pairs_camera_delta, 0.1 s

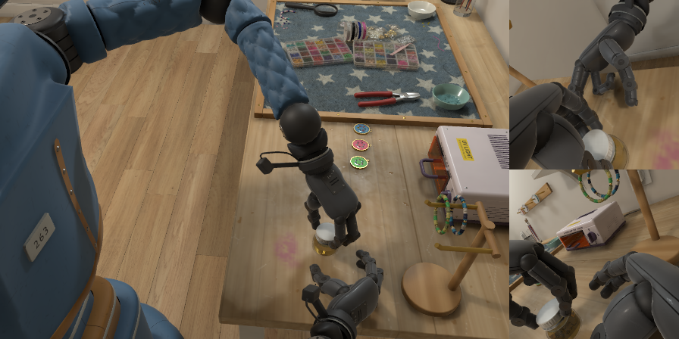R 154 175 814, -20 -33 92, 98 -16 15, 72, tips 17 3 123, 28 91 125, 6 91 125, -13 40 67. L 137 120 850, 0 70 71, -67 -53 53, 35, tips 17 -20 123, 26 -70 124, 6 -72 124, -14 -43 57. Camera 742, -1 -70 -71

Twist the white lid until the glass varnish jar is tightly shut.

R: position x=-3 y=-7 z=+12 grip=-1 thumb thumb_x=+0 thumb_y=+0 thumb_z=+1 index index_x=+0 index_y=+0 index_z=+0 middle middle_x=+0 middle_y=+0 middle_z=+0 ring ring_x=+0 ring_y=+0 ring_z=+0 | L: position x=-2 y=+3 z=+6 rotation rx=+0.3 ry=+8.1 rz=+8.7 grip=-15 thumb thumb_x=+3 thumb_y=-34 thumb_z=-10 index index_x=-1 index_y=+17 index_z=-4 middle middle_x=+0 middle_y=+17 middle_z=-5 ring ring_x=+0 ring_y=+0 ring_z=+0
